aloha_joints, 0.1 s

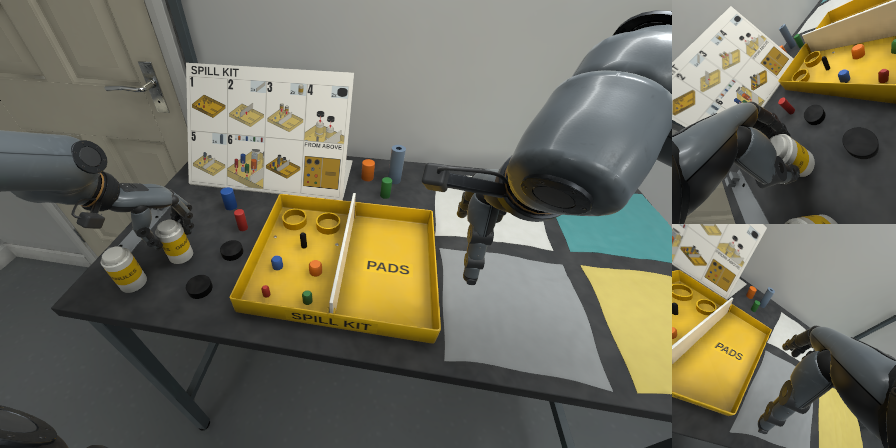R joints 74 61 -46 122 -114 97 -110, 465 -60 214, 0 0 -100, 100 0 0, 96, tips 17 -13 122, 29 106 123, 6 107 125, -18 107 121. L joints 15 125 -40 116 142 -23 -37, 458 469 72, 1 -1 -100, -93 37 -1, 41, tips 17 -18 124, 26 -75 125, 6 -77 125, -15 -70 121. Torso joints 612. Base. Head 17 43. Camera 129 25 521, 69 22 -69, 30 -95 0
[0.261, 2.190, -0.706, 2.028, 2.477, -0.400, -0.642, 0.43, 0.017, -0.018, 0.124, 0.026, -0.075, 0.125, 0.006, -0.077, 0.125, -0.015, -0.070, 0.121, 1.299, 1.071, -0.799, 2.128, -1.983, 1.686, -1.920, 1.00, 0.017, -0.013, 0.122, 0.029, 0.106, 0.123, 0.006, 0.107, 0.125, -0.018, 0.107, 0.121, 0.612, 0.000, 0.000, 0.000, 0.301, 0.757]

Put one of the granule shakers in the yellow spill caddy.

[0.304, 2.227, -0.715, 2.033, 2.512, -0.436, -0.648, 0.28, 0.018, -0.029, 0.122, 0.026, -0.070, 0.124, 0.006, -0.071, 0.124, -0.015, -0.070, 0.121, 1.298, 1.072, -0.798, 2.129, -1.983, 1.686, -1.920, 1.00, 0.017, -0.013, 0.122, 0.029, 0.106, 0.124, 0.006, 0.107, 0.125, -0.018, 0.107, 0.121, 0.612, 0.000, 0.000, 0.000, 0.301, 0.757]
